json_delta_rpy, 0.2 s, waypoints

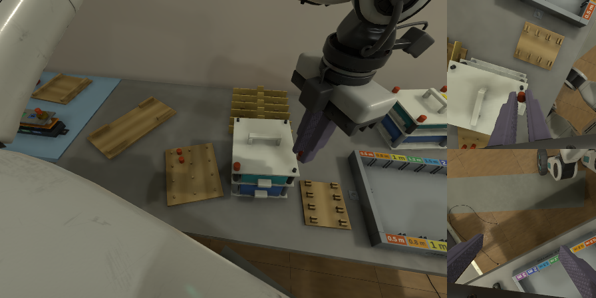R 329 -425 218, 0 0 -100, 30 95 0, 128. L 420 17 183, 0 1 -100, -63 -78 -1, 14. Base. Head 29 52. Camera 136 36 495, 54 30 -78, 48 -88 0

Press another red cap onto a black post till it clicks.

{"left": {"position": {"x": 0.5, "y": 0.2, "z": -12.0}, "grip": 0.00}}
